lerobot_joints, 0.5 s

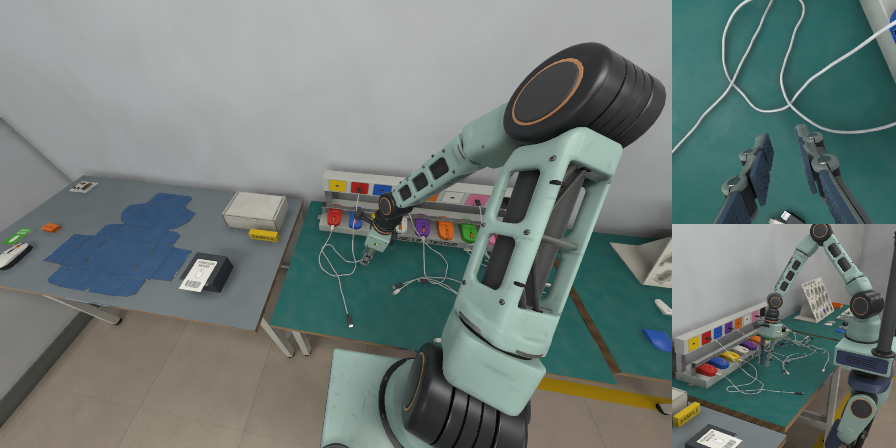R joints 19 40 31 123 -29 20 -46, 434 102 97, 4 17 -98, 98 -19 1, 27. Torso joints 437. Base. Camera -3 146 769, 64 9 -76, 14 -99 0
{"j1.pos": 19.1, "j2.pos": 39.9, "j3.pos": 31.3, "j4.pos": 123.2, "j5.pos": -29.5, "j6.pos": 20.4, "j7.pos": -45.8, "grip.pos": 20, "t1.pos": 436.6, "forward.pos": 0.0, "left.pos": 0.0, "turn_left.pos": 0.0}

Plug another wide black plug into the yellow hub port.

{"j1.pos": 24.6, "j2.pos": 42.4, "j3.pos": 40.8, "j4.pos": 128.4, "j5.pos": -40.3, "j6.pos": 25.6, "j7.pos": -69.9, "grip.pos": 20, "t1.pos": 436.5, "forward.pos": 0.0, "left.pos": 0.0, "turn_left.pos": 0.0}
